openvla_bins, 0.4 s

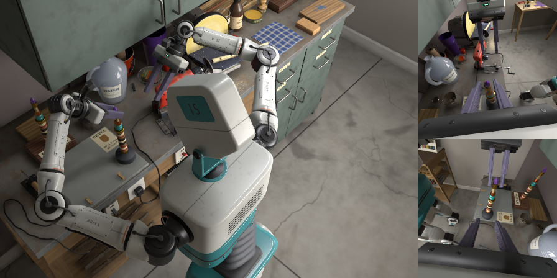R -205 -166 1643, -48 84 27, -73 -55 42, 44. L -323 -94 1563, 43 2 90, 78 50 -38, 34. Base. Camera 1436, 2 -63 -78

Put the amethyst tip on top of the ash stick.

128 128 128 128 128 128 88 121 134 121 128 128 128 68 128 128 128
